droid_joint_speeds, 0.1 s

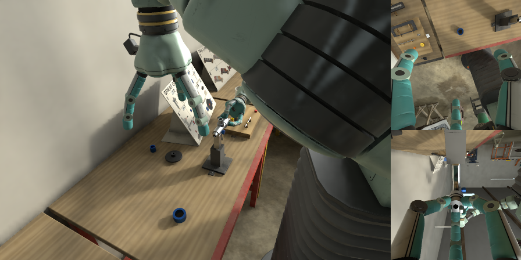R joints 79 74 -116 92 -2 71 -31, 447 -288 166, 29 96 -2, -82 26 52, 21, tips 0 -19 146, 16 10 145, -15 8 145. L joints 128 20 -102 71 -104 129 -86, 518 124 431, 0 0 -100, 0 -100 0, 142, tips 0 82 147, 71 -41 147, -71 -41 147. Torso joints 406. Base. Camera 383 470 644, 20 -80 -57, -98 -21 -6

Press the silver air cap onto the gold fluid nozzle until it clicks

[-0.02, -0.05, 0.02, 0.01, 0.05, -0.06, -0.01, 0.96, 0.000, 0.000, 0.000, 0.014, -0.005, 0.008, 0.000, 0.000, 0.000, 0.00, 0.00, 0.00, 0.00, 0.00, 0.00, 0.00, 0.00, 0.000, 0.000, 0.000, 0.000, 0.000, 0.000, 0.000, 0.000, 0.000, 0.000, 0.000, 0.000, 0.00]
